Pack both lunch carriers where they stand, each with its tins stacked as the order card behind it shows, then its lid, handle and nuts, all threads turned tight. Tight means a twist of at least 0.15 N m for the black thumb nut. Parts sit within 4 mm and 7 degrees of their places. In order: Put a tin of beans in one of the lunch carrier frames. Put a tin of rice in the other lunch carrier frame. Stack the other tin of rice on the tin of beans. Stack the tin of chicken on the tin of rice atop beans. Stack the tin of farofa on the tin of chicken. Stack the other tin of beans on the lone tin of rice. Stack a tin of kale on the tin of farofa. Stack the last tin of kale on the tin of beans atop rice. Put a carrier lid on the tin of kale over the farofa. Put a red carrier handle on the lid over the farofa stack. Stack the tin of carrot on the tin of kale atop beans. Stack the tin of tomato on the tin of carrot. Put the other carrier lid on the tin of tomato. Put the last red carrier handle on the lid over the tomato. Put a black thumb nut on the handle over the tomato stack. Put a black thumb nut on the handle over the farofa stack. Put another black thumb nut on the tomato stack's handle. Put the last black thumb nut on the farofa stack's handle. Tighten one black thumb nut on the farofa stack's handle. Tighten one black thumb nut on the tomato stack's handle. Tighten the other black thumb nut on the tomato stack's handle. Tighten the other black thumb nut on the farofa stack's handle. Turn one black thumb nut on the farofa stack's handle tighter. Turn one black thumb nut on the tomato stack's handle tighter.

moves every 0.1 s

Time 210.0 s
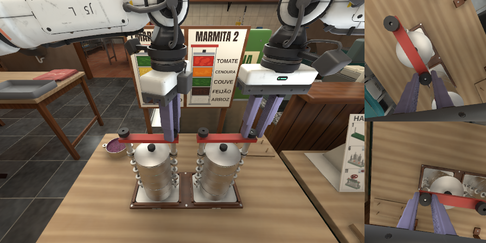C537 R546563319500600500400500510026e606499273 L494563319500600500546500589027e425504291 E500537

R500501500500559500500 L501501500500560500500
R500501500500559501500e495487493 L501501499500560500500e500509504
R500501500500559500500 L501501499499559500500
R500501500500559500500 L501501499500559500500
R500501500500559500500 L501501499500560500500
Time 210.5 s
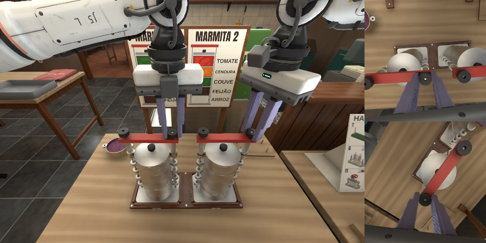C537 R546563319500600500465500594026e603492270 L494563319500600500600500497027e425510294 E500537

R500501500500555500500 L500501499499556500500
R500501500500535500500e494490494 L500501499500534500500
L500501499500512500500
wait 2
L500500499500500500513
hold
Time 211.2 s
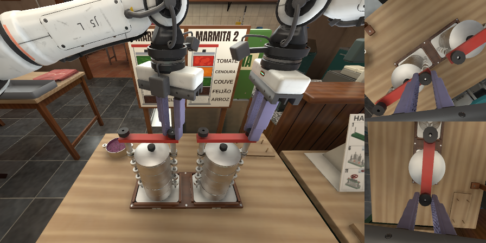C537 R546563319500600500507500600026e600488268 L494563319500600500590500456027e425513295 E500537

hold
hold
R500500500500500500513 L500499500
L500491500e501491497
R500499500 L500482500499497500500e503480493
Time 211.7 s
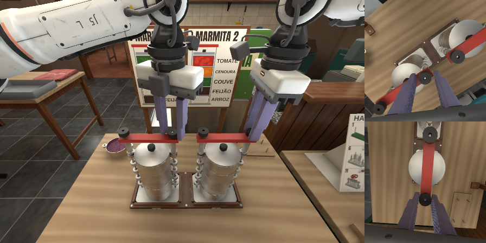C537 R546563319500600500507500600026e600488268 L494561319500600500590500456040e425511294 E500537

R500492500 L499478500500481500500e503475490
R500483500500497500500 L498480500500464500500e502478490
R499479500500482500500 L496483500500453500500
R498480500500467500500 L493486501500448500500
R497483500500456500500 L490490501500445500500
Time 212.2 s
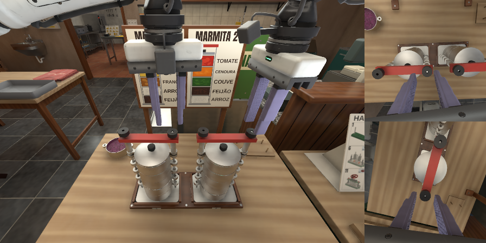C537 R546554319500600500481500598039e600488267 L492551319500600500598500521040e425501289 E500537

R494486500500450500500 L488493500500445500500e492486490
R492490500500447500500 L487497500500445500500e491486489
R490493500500447500500 L487499500500445500500e491489490
R489496501501447500500 L488500500500446500500e491490490
R488498500501447500500 L488501500500446500500e492489490
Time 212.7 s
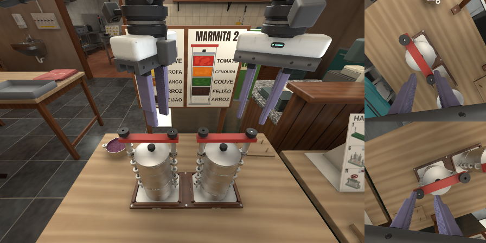C537 R541549319500600500408500539039e599492272 L485549319500600500531500595040e420494283 E500537

R489500500500447500500 L489502500500445500500e492490490
R489501500500447500500 L489502500500445500500e493490489
R489502500500447500500 L489503500500445500500e494489488
R489502500500447500500 L489503500500445500500e495489488
R489502500500447500500 L488502500500446500500e493493491
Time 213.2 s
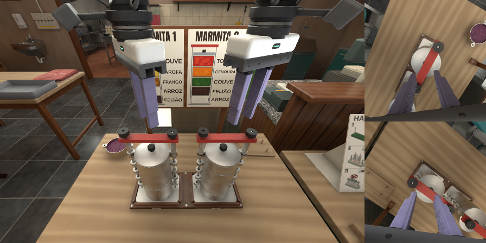C537 R535550319500600500418500443039e597497279 L479551319500600500434500575040e417488277 E500537

R489503500500447500500 L488502500500446500500
R490503500500447500500 L489503501500445500500
R490503500500447500500e494508509 L489503500500445500500
R490502500500448500500e493507508 L488502500500445500500
R489502500500447500500e493508508 L487502500500445500500
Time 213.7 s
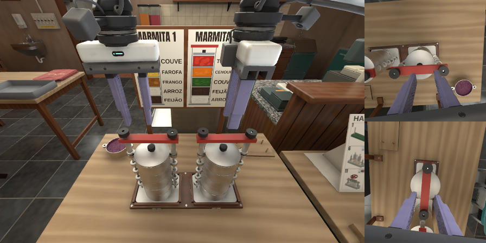C537 R529551319500600500504500400039e593502284 L473552319500600500402500481040e414484272 E500537

R489503500500447500500 L487503500500446501500
R489503500500447500500e492504506 L487503500500446501500e494497493
R489503500500447500500e492499503 L485502500500445500500e487504497
R488502500500447500500e491502505 L484502500500447500500e487504497
R487502500500447500500e490505507 L485501500500455500500e488505498
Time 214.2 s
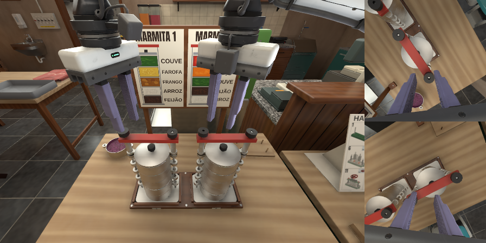C537 R523552319500600500586500450039e589504288 L465553319500600500465500406040e410482268 E500537

R487503500500447500500e490499504 L489500500500466500500e491503498
R486502500500447500500e489500504 L493500500500482500500
R485501500500449500500e488505507
R487501500500457500500e489506507
R490501500500468500500 L501500500499500500500
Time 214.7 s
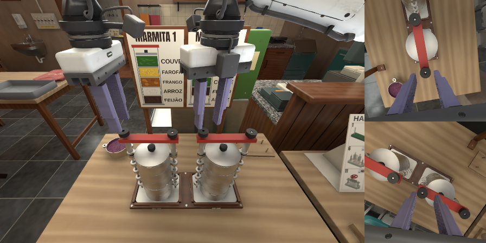C537 R516553319500600500592500540039e582506291 L462553319500600500496500400040e407483267 E500537

R494501500500482500500
L500500500
hold
hold
R501506500501491500500 L500504500500494500500
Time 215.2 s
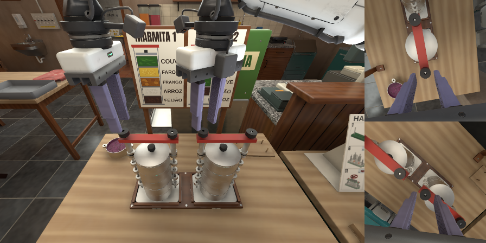C537 R514554319500600500584500554039e581507292 L462554319500600500496500400040e408483267 E500537

R501513500501482500500 L501508500500486500500
R501518500500485500500 L501511500500480501500
R500519500499492500500 L501514500500479501500
R500512500500497500500 L500514500500486500500
R499504500500499500481 L500513500500495500481
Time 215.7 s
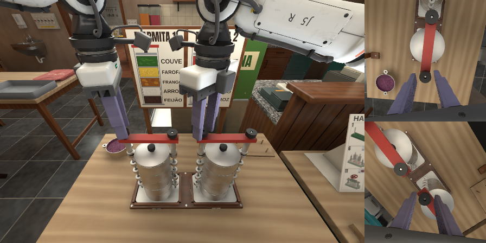C537 R514562319500600500571500571039e583512293 L462560319500600500526500404040e409482267 E500537

L499508500
R500501500 L500504500
L500501500
hold
hold
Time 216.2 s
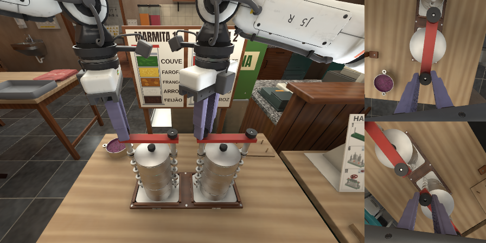C537 R514562319500600500571500571026e583512293 L462562319500600500527500404025e409483268 E500537

L500500500500500500492
R501501500500500500490
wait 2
R501501500500525500500 L500500500500525500500
R501502500500550500500e502491495 L500501500500550500500
R501503500500559500500 L500501500500559499500
R501503500500560500500 L500502501500559499500e490514508
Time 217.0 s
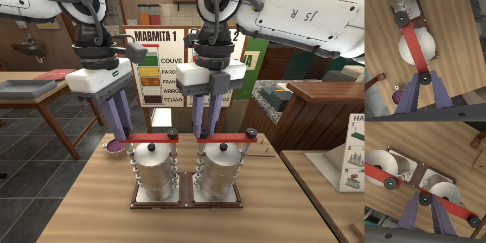C537 R514561319500600500598500520026e583508292 L462562319500600500468500405025e405488270 E500537

R500503500500560500500 L500502501500559500500
R500503500500560500500 L500502501500559500500
R500503500500560501500e501488494 L500502501500559499500
R500503500500560501500 L500502501500559499500
R500503500500560500500 L501502501500559500500
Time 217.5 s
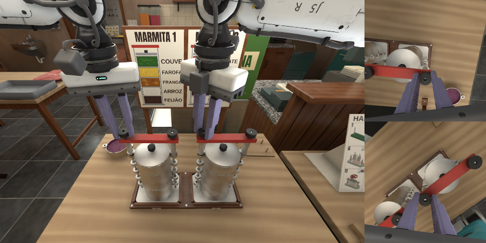C537 R514562319500600500561500420026e583503289 L462562319500600500401500487025e401495275 E500537

R500503500500560500500e498487493 L501502501500559500500e497512506
R500503500500560500500 L501502501500560500500
R500503500500560500500 L501502501500560500500
R500503500500559500500e497486492 L501502501499559500500e497511506
R500503500500559500500 L501502501499559500500
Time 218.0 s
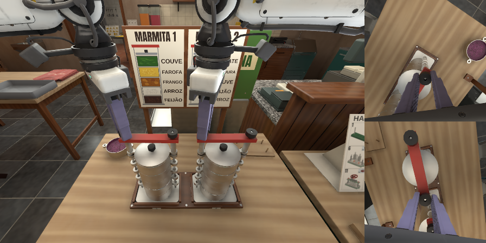C537 R514562319500600500455500411026e582496285 L462562319500600500445500583025e399502278 E500537

R500504501500560500500 L501502501500559500500
R500504501500560500500e494485490 L501502501500559500500e498511505
R500504501500560500500e493484488 L501502500500560500500
R500504501500560500500e492485489 L501502500500560500500
R500504501500560500500e492485489 L501502500499559500500
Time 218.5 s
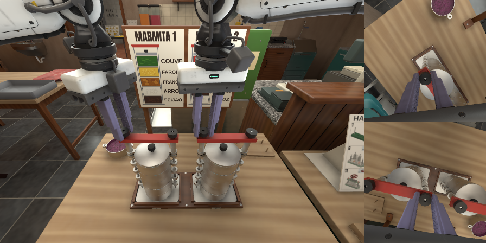C537 R514562319500600500400500501026e578487280 L462562319500600500551500586025e398508281 E500537

R500504501500560500500 L501502500500559500500
R500504501500560500500 L501502500500560500500
R501504501500560500500 L501502500500560500500e501508504
R501504501500560500500 L501502500500559500500
R501504501500556500511e490490491 L501502500500555500512
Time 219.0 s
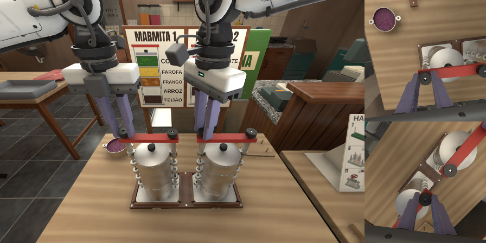C537 R514562319499600500458500591026e572480274 L462562319500600500600500492025e398513283 E500537

R501504501500535499500e496497497 L501502500500534500500
hold
hold
R500502500500496500500 L500502500500495500500
R499499499500475500500 L500499500500475500500
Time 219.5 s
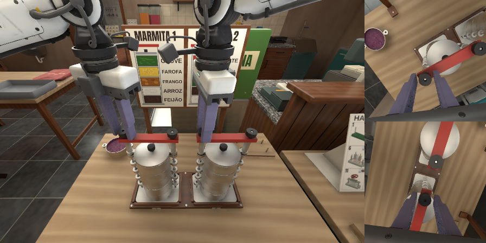C537 R514563319500600500485500599037e571479273 L462563319500600500594500465037e398514283 E500537

R500498499500453500500 L500498500500453500500e501490497
R500499501500443500500 L501499500500443500500
R500500501500441500500 L501499500500441500500
R500500500500441500500 L500500500500441500500e500490495
R500500500500441500500 L500500500500441500500
